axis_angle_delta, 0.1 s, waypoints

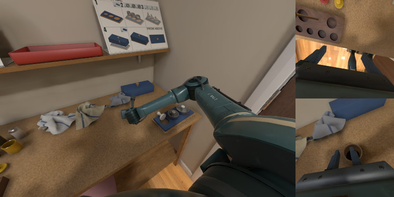R 575 -202 76, 79 -22 -58, -28 -96 -1, 32. L 388 319 258, 0 0 -100, 0 -100 0, 110. Base. Head -32 36. Camera 104 -46 520, 69 -43 -58, -52 -85 0

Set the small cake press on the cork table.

right position: 0.0 0.0 2.8; rotation: -0.65 0.12 -0.75 0.2
left position: 0.0 0.0 0.0
base: 0.0 0.0 0.0
head: 0.1 0.0
